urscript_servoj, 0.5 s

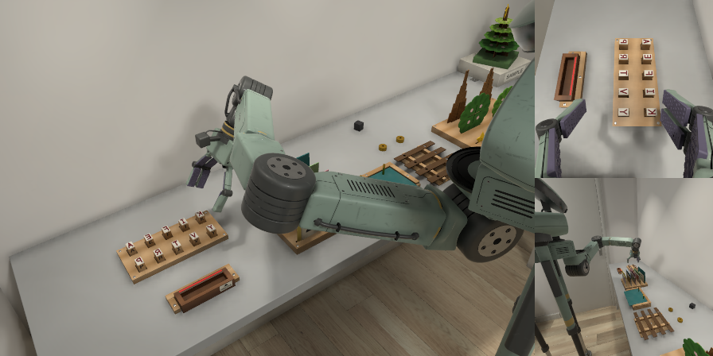R joints -53 110 91 104 101 101 -119, 763 124 133, 20 54 -82, 94 -35 0, 97. Torso joints 618. Base. Camera 115 677 814, 51 -61 -61, -79 -60 -6
servoj([-0.9170, 1.9279, 1.5955, 1.8157, 1.7583, 1.7687, -2.0692])
rq_move(48)
set_torso([0.618])
set_base([0.000, 0.000, 0.0000])

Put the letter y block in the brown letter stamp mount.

servoj([-0.9005, 1.8658, 1.6758, 1.8462, 1.8262, 1.7257, -2.1366])
rq_move(179)
set_base([0.000, 0.000, 0.0001])
